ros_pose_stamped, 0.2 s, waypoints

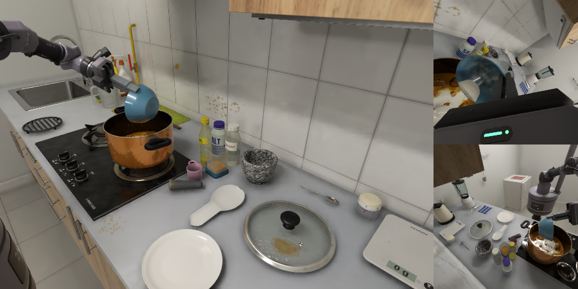R 618 164 309, 42 -84 -35, -23 -47 85, 6. Camera 217 -634 588, 61 62 -50, 72 -70 0
pose: {position: {x: 0.6177, y: 0.1637, z: 0.3087}, orientation: {x: 0.821, y: 0.015, z: 0.246, w: 0.516}}
gripper: {position: 0.0057}

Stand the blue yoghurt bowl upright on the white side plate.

pose: {position: {x: 0.6200, y: 0.1542, z: 0.3066}, orientation: {x: 0.842, y: 0.012, z: 0.236, w: 0.485}}
gripper: {position: 0.0000}
